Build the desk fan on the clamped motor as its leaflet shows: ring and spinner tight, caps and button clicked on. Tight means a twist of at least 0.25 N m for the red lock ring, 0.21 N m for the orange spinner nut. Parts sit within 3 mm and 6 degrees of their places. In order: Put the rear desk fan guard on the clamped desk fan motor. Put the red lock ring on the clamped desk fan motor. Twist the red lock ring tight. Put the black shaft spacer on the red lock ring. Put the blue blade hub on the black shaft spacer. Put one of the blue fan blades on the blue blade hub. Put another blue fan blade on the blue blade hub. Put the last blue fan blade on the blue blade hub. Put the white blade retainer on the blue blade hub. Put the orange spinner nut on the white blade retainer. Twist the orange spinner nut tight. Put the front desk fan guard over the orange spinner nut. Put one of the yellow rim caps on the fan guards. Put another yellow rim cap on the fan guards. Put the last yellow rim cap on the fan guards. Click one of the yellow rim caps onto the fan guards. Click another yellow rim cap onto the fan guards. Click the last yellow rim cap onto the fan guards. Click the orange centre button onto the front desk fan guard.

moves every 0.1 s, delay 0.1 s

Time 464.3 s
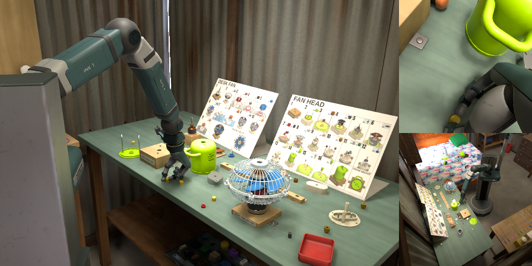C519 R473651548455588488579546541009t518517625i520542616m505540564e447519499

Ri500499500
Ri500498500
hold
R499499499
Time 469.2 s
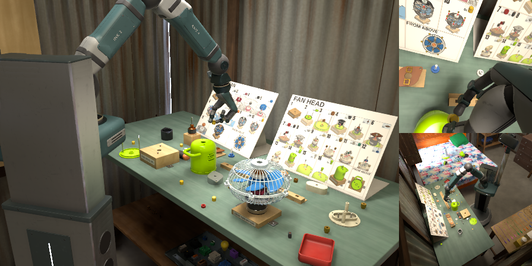C519 R518601578455589505589545511008t519517625i521542617m505540564e457486531

R525464460499507500500
R528475451499508500500
R529485445499509499500
R527491440499510499500
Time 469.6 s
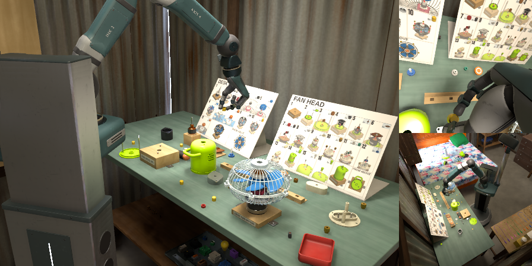C519 R529587560457590510590544501008t519517625i521542617m505540564e456482521

R524495438499510499500
R521498436499510499500
R518499434499511499500
R514500434499511499500
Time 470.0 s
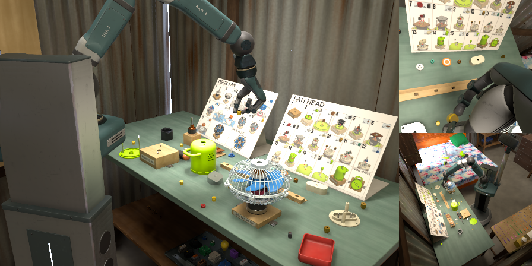C519 R539585534460590516590542486008t519517625i521542617m505540564e458482511

R510501433499510499500
R506502432499510499500
R503504431499510499500
R499507432499510499500
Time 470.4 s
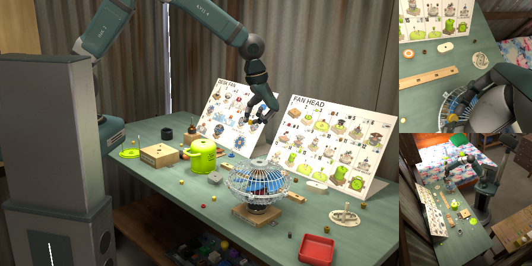C519 R543585506464591521587541471008t519517625i521542617m505540564e459482501

R496512433499510499500
R493518436499509499500
R491528443498508499500
R491538453499506499500
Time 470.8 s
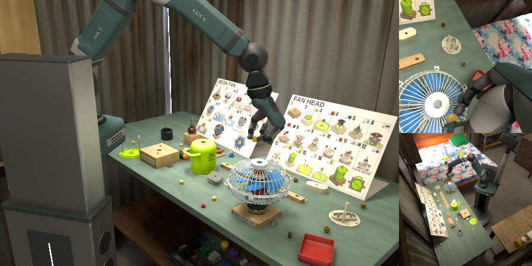C519 R541591479468592524582539458008t519517625i521542617m505540564e461484491

R493544467498503499500
R495545480
R496538489
R498528495499499499500
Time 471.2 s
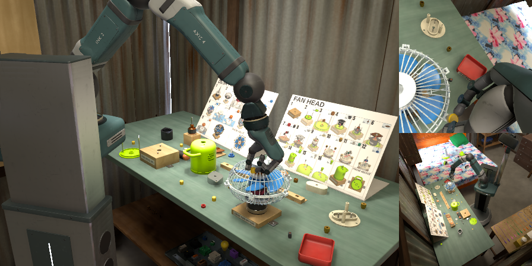C519 R538609467470592524580538454008t519517625i521542617m505540564e468492485

R499517498
R499508499
R499503499
hold
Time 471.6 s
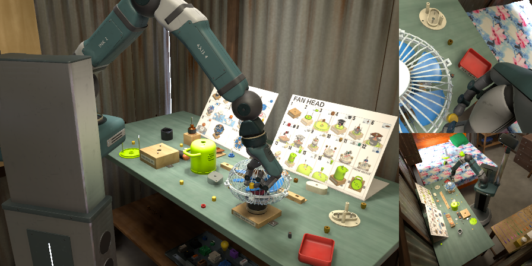C519 R538616466470593523581537455008t519517625i521542617m505540564e470494484

hold
hold
R500503499
R501506498
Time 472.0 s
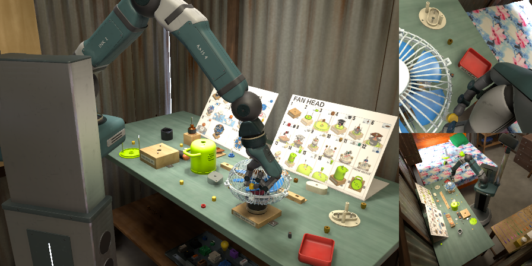C519 R538616465470593523581537455008t519517625i521542617m505540564e470494484

R501506498
R500505499
R500504500
R500503500
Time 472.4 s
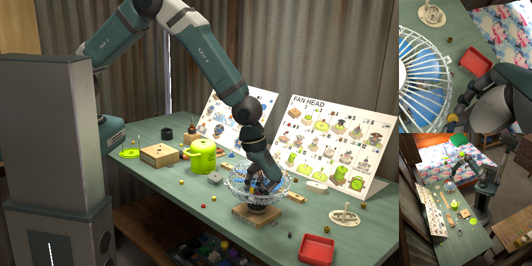C519 R538619465470593523581537455008t519517625i521542617m505540564e471495483

hold
R500501500
hold
R499501500
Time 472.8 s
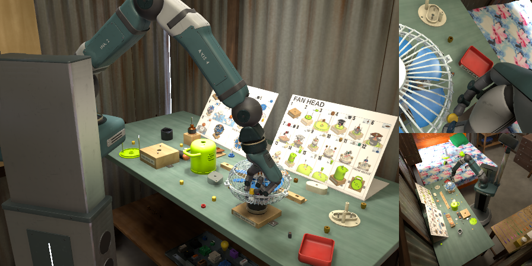C519 R538619465470593523581537455008t519517625i521542617m505540564e471496483

hold
R500500499
hold
R501501500
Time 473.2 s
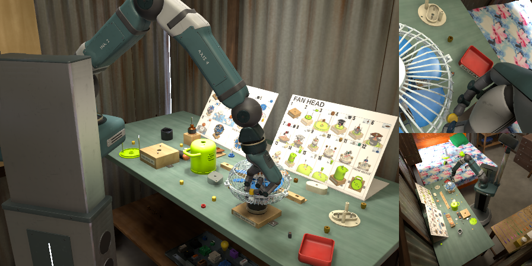C519 R538620465470593523581537455008t519517625i521542617m505540564e471496483

R500502500
R500502500
R500502500
hold
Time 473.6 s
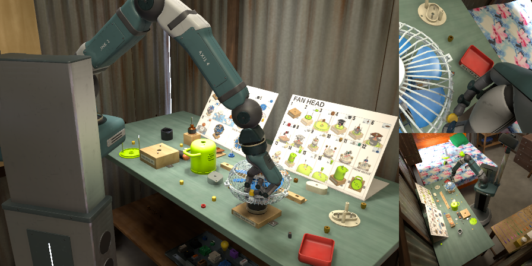C519 R538620465470593523581537455008t519517625i521542617m505540564e472496483

hold
hold
hold
Rt503493500i500501500
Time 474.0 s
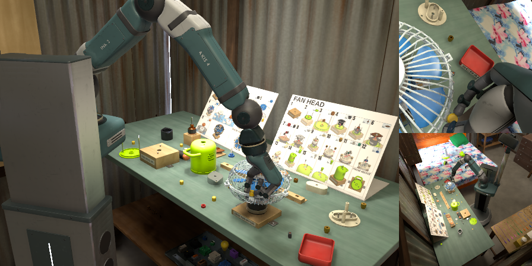C519 R538621465470593523581537455008t519517625i521542617m505540564e472496483

Ri500502500
Rt503493500
Rt500494500i500500499
Rt498494500i500499499
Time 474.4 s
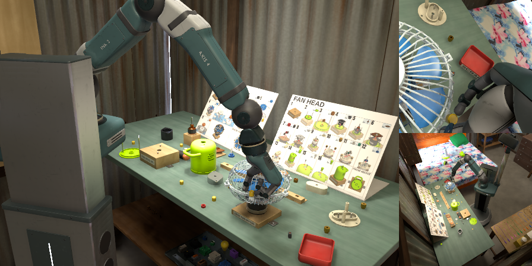C519 R538621465470593523581537455017t522510625i521543617m505540564e472496483

Ri500498499
Rt498496500
hold
hold
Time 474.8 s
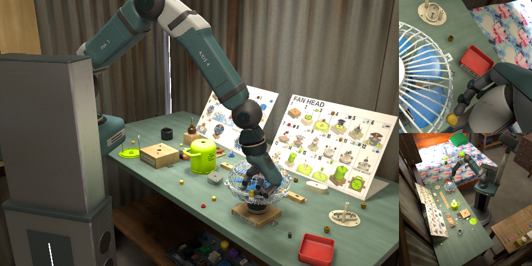C519 R538621465470593523581537455021t520505625i521541616m505540564e472496483

hold
Rt500502499
hold
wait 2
R500499500
